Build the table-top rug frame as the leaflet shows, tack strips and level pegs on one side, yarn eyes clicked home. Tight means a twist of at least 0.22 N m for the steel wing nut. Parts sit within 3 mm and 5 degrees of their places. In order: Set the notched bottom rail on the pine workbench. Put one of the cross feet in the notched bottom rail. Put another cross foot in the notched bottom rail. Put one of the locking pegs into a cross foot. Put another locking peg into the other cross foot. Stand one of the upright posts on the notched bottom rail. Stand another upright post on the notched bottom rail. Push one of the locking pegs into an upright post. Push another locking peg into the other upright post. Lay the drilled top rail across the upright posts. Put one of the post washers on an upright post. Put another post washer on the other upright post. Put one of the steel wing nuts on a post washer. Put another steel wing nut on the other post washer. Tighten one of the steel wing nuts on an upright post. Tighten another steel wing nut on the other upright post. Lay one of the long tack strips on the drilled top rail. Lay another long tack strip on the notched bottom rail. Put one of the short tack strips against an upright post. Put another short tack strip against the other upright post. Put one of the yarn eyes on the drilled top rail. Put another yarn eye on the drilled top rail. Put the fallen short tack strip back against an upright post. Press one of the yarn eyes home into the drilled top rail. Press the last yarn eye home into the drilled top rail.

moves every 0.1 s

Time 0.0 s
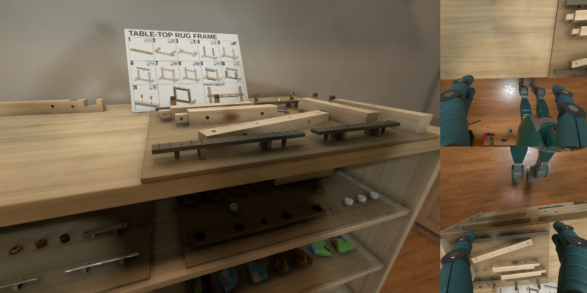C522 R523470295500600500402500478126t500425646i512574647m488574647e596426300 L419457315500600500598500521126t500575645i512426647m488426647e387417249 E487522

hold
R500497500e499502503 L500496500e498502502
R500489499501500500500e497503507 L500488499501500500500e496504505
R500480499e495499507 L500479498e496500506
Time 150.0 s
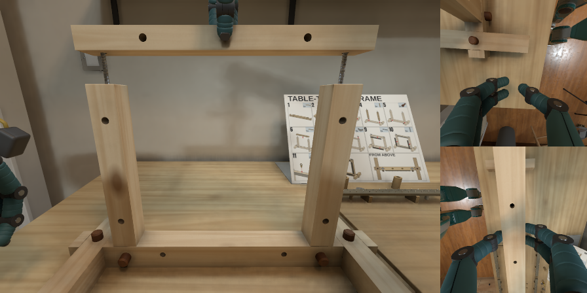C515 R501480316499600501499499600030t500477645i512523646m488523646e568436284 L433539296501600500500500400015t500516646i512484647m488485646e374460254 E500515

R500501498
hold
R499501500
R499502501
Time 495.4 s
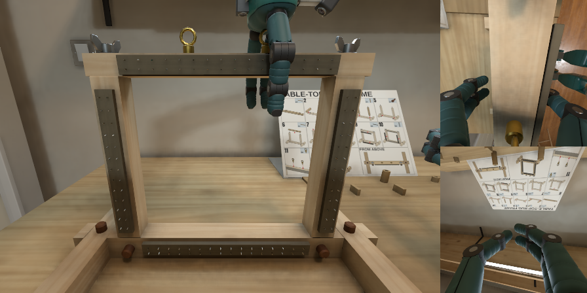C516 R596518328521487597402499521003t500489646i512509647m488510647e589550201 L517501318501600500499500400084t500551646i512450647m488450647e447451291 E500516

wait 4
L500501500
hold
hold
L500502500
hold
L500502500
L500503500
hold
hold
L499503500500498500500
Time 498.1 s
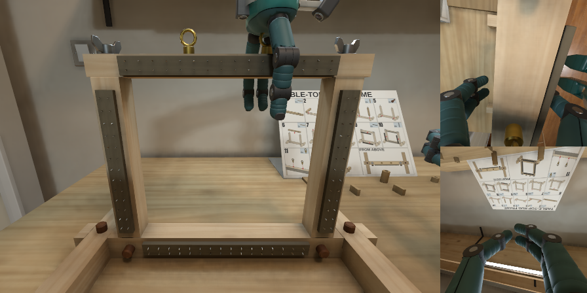C516 R596518328521487597402499521003t500489646i512509647m488510647e589550201 L517502318501600500506500400084t500551646i512450647m488450647e447452291 E500516

hold
L500510500
L500511500499500500500
L499513500
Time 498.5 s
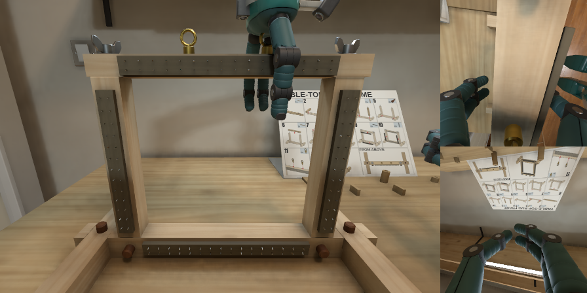C516 R596518328521487597402499521003t500489646i512509647m488510647e589550201 L517502318502600500506500400084t500551646i512450647m488450647e447452291 E500516

L499514500
L499515500
L499515501
hold
L499515500
hold
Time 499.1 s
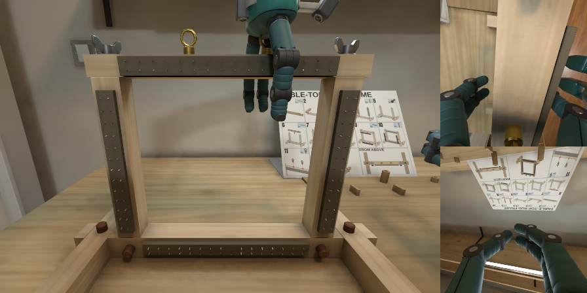C516 R596518328521487597402499521003t500489646i512509647m488510647e589550201 L517503318502600500506500400084t500551646i512450647m488450647e447452291 E500516

hold
L499513500
L499511500
L499509500
L499507500
L499505500
L499504500
L499502501
L500501501
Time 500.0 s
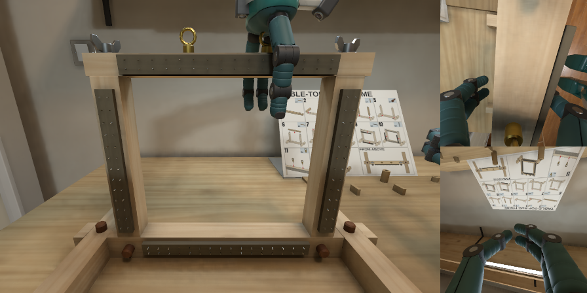C516 R596518328521487597402499521003t500489646i512509647m488510647e589550201 L517502318501600499506499400084t500551646i512450647m488450647e447452291 E500516

L500500500
L500499500
L500497500500501500500
L500495500500502500500
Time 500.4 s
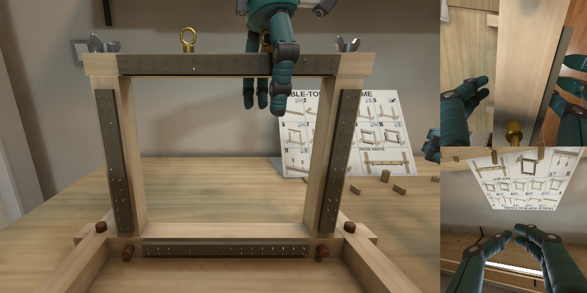C516 R596518328521486597402499521003t500489646i512509647m488510647e589550201 L517501318501600499505499400084t500551646i512450647m488450647e447451291 E500516

L500493500500503500500
L500492500500504500500
hold
hold
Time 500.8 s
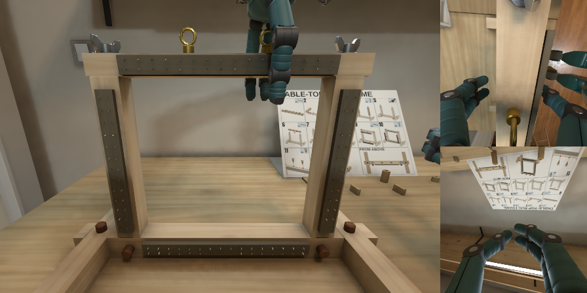C516 R596518328521486597402499521003t500489646i512509647m488510647e589550201 L517498318501600500501500400084t500551646i512450647m488450647e447450290 E500516

hold
hold
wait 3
L492501501
L483501501e482498501
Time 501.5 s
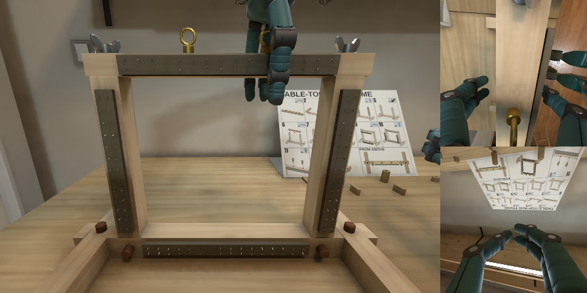C516 R596518328521487597402499521003t500489646i512509647m488510647e589550201 L516498318501600500501500400084t500551646i512450647m488450647e446450291 E500516

L475501500500499500500e474497500
L470500500500498500500
L468499500
L469501500499498500500
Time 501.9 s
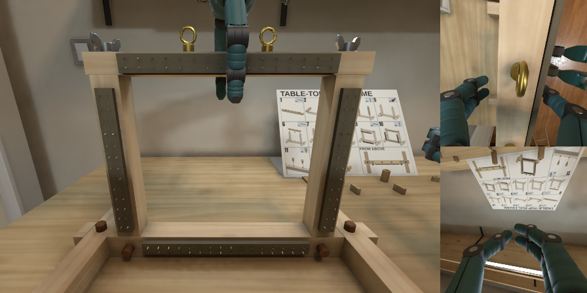C516 R596517328521486597402499521003t500489646i512509647m488510647e589549201 L504498318501600500503500400084t500551646i512450647m488450647e434449290 E500516

L469501501
L472501501500499500500
L482504500500499500500
L493505500
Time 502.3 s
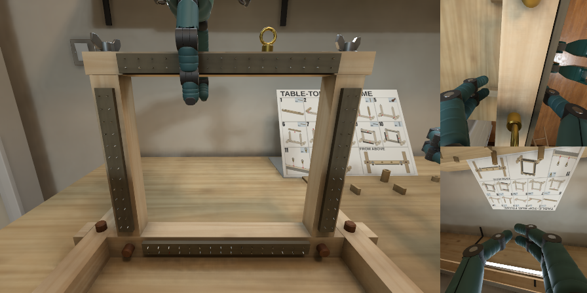C516 R596518328520487597402499520003t500489646i512509647m488510647e589549201 L493498318502600500505500400084t500551646i512450647m488450647e423450289 E500516

L499504500
hold
hold
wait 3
L501499500
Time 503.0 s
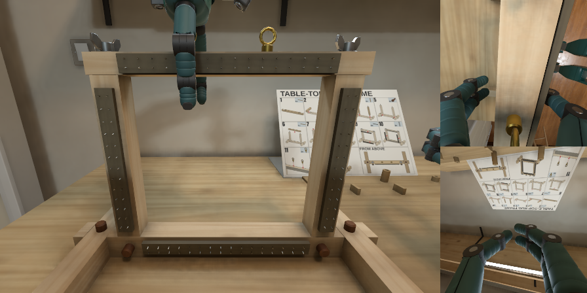C516 R596518328521487597402499521003t500489646i512509647m488510647e589549201 L492499318501600500505500400084t500551646i512450647m488450647e423451289 E500516

hold
hold
hold
L500503500
L500505500
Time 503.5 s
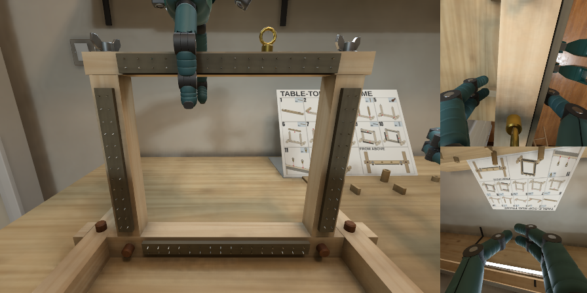C516 R596518328521487597402499521003t500489646i512509647m488510647e589549201 L492499318501600500505500400084t500551646i512450647m488450647e423451289 E500516

L500505500
L500504500
L500504500
L500504500
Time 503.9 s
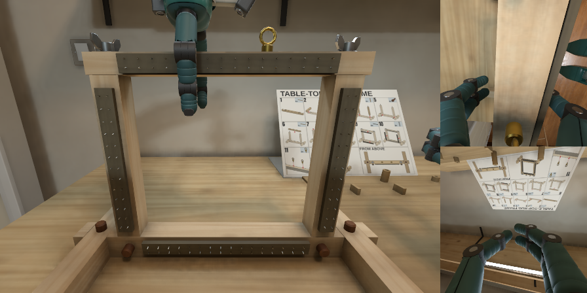C516 R596518328521487597402499521003t500489646i512509647m488510647e589549201 L492501318501600500505500400084t500551646i512450647m488450647e423452289 E500516

L500504500
L500505500
L500506500
L500508500
L500509500
L500510500
L500512500
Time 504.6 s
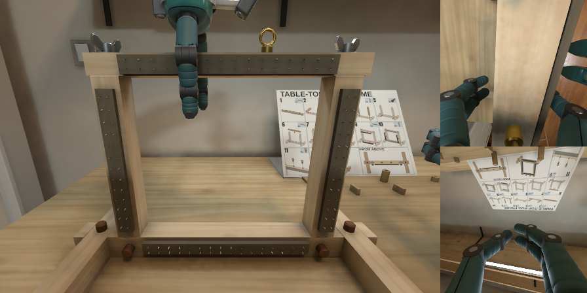C516 R596518328521487597402499521003t500489646i512509647m488510647e589550201 L493502318502600500505500400084t500551646i512450647m488450647e423452289 E500516

L500513500
L499515500
L499516500
hold
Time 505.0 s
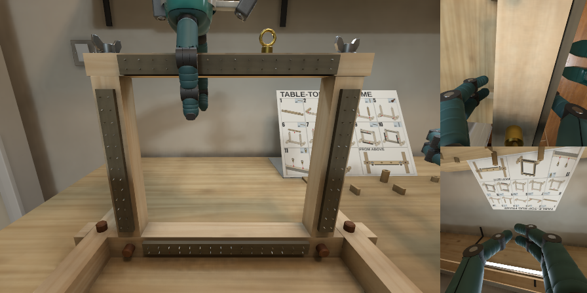C516 R596518328521487597402499521003t500489646i512509647m488510647e589550201 L493502319502600501505500400084t500551646i512450647m488450647e423453289 E500516

hold
L499516500
L499517500
hold
L499518499
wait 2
L499516500
L499514500
L499512500
L499510500
L499508500
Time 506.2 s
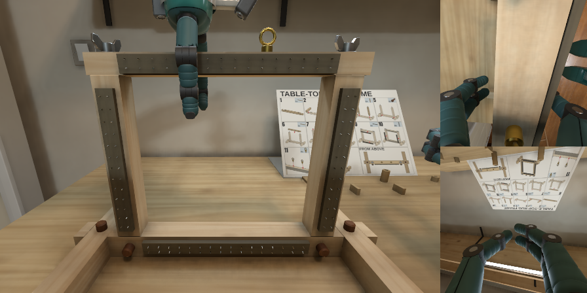C516 R596518328521487597402499521003t500489646i512509647m488510647e589549201 L493502319502600500505500400084t500551646i512450647m488450647e423453289 E500516

L500506500
L500504500
L500503500
L500502500
L500500500e501496499
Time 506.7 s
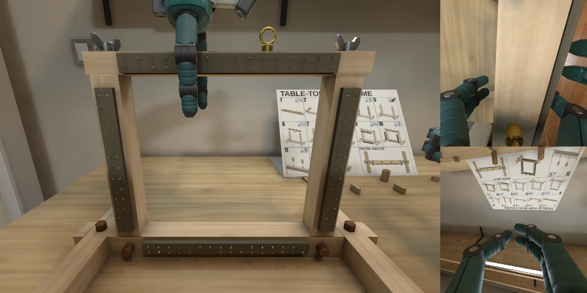C516 R596517328521486597402499521003t500489646i512509647m488510647e589549201 L493501318502600500505500400084t500551646i512450647m488450647e423452289 E500516

L500499500
L500498500
L500497500
L500495500
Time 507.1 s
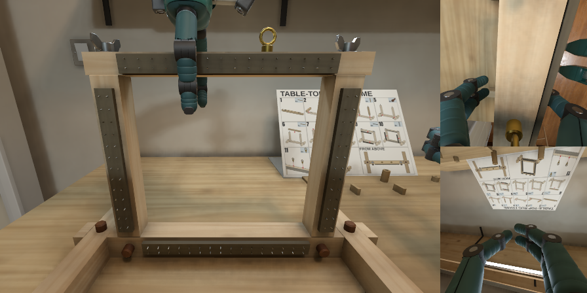C516 R596517328521486597402499521003t500489646i512509647m488510647e589549201 L492501318501600500505500400084t500551646i512450647m488450647e423451289 E500516

L500494500
L500493500
hold
hold
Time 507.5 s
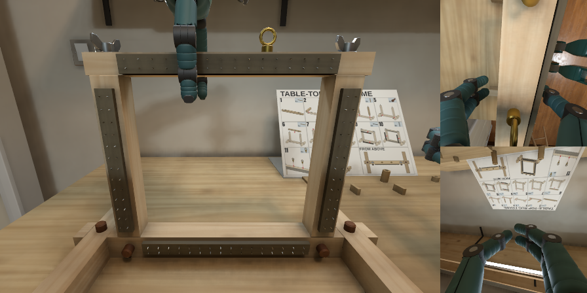C516 R596518328521486597402499521003t500489646i512509647m488510647e589549201 L493498318501600500505500400084t500551646i512450647m488450647e423450288 E500516

L500501500
hold
L500500500
L500496500
L499490500
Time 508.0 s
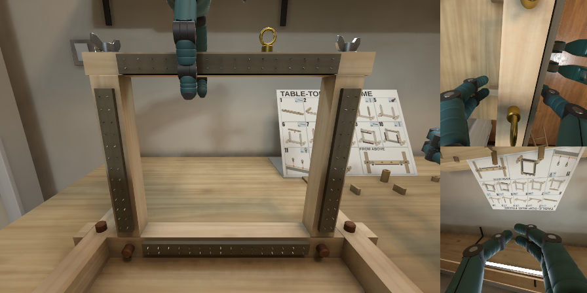C516 R596518328521487597402499521003t500489646i512509647m488510647e589549201 L492496318501600500505500400084t500551646i512450647m488450647e424449288 E500516

L499481500
L499475500500501500500
L500469501
L500467501499502500500
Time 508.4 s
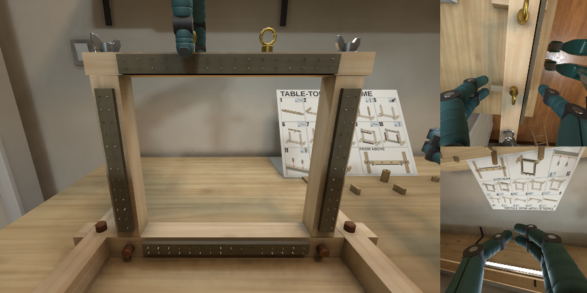C516 R596518328521486597402499521003t500489646i512509647m488510647e589549201 L492486318501600500504500400084t500551646i512450647m488450647e425444287 E500516

L500465500e507478494
L500466499500502500500e507472491
L502467495501503500500e505472489
L505472489501503500500e506473489
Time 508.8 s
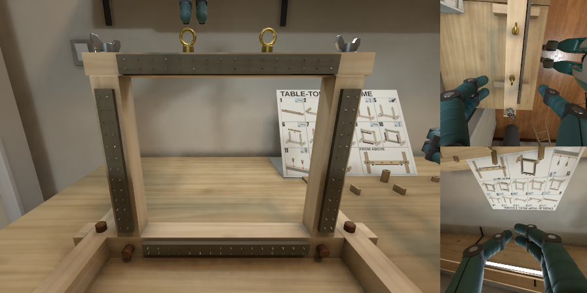C516 R596518328521486597402499521003t500489646i512509647m488510647e589549201 L493470317502600500500500400084t500551646i512450647m488450647e428434284 E500516

L510484479501502500500e503480491
L515493471502501500500
L517499467502500500500
L518499467502500500500
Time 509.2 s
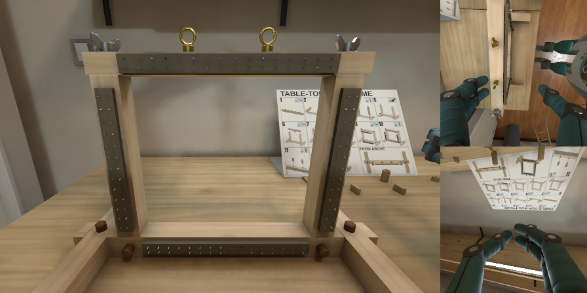C516 R596518328521487597402499521003t500489646i512509647m488510647e589549201 L498466306501600503499503400084t500551646i512450647m488450647e429427281 E500516

L517499467502500500500
L517499467502500500500
L514499472
L511499479501500500500
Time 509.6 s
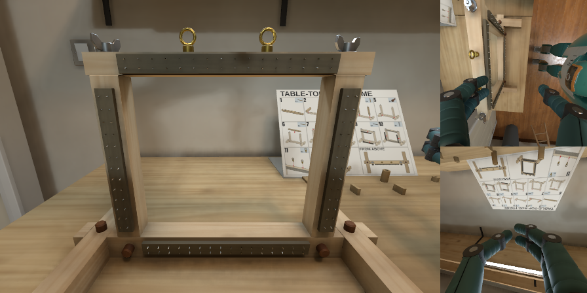C516 R596518328521486597402499521003t500489646i512509647m488510647e589549201 L505466291501600506499506400084t500551646i512450647m488450647e432424279 E500516

L506500489
hold
hold
hold
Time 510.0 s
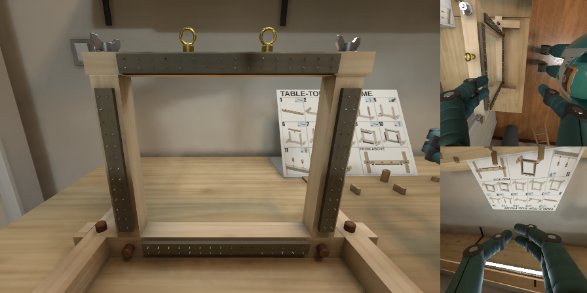C516 R596518328521487597402499521003t500489646i512509647m488510647e589549201 L506466289501600506499506400084t500551646i512450647m488450647e433423279 E500516

hold
R502501496t500496500i500504500m500504500
R503501491t500488500i500513500m500512500e505497490
R504502488t500487500i500513500m500513500e509495486
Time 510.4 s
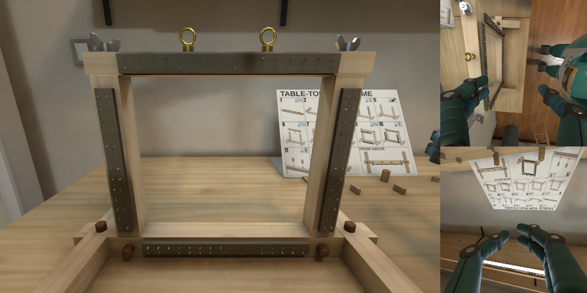C516 R597518326521487597402499521017t500482646i512516647m488516646e590549199 L506466289501600506499506400084t500551646i512450647m488450647e433423279 E500516

R505503486t500491500
R506502485
R506502485
R504502487
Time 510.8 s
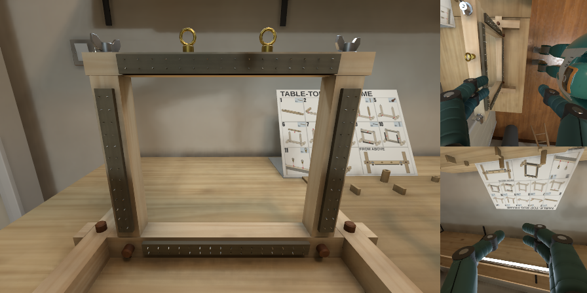C516 R599519319521487597402499521030t500476646i512523647m488523647e592547192 L506466289501600506499506400084t500551646i512450647m488450647e433423279 E500516

R503502490
R502501495
R501500498
hold
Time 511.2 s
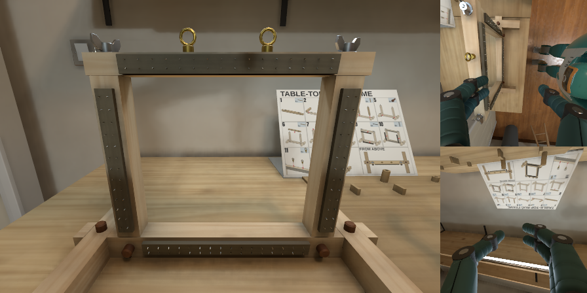C516 R600519317521487597402499521030t500476646i512523647m488523647e591547189 L506466289501600506499506400084t500551646i512450647m488450647e433423279 E500516

hold
hold
hold
hold
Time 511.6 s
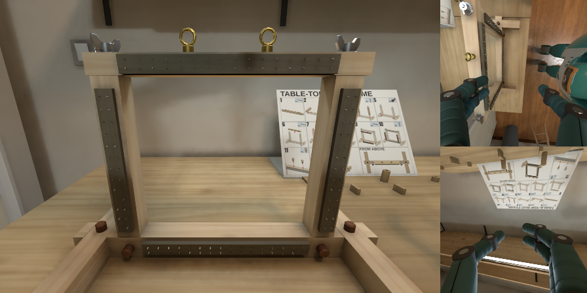C516 R600519317521487597402499521030t500476646i512523647m488523647e591547188 L506466289501600506499506400084t500551646i512450647m488450647e433423279 E500516

hold
hold
hold
hold
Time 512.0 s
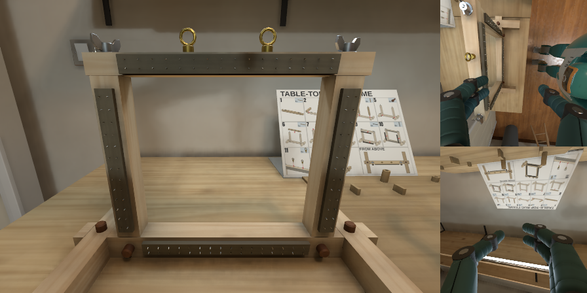C516 R600519317521487597402499521030t500476646i512523647m488523647e591547189 L506466289501600506499506400084t500551646i512450647m488450647e433423279 E500516

done
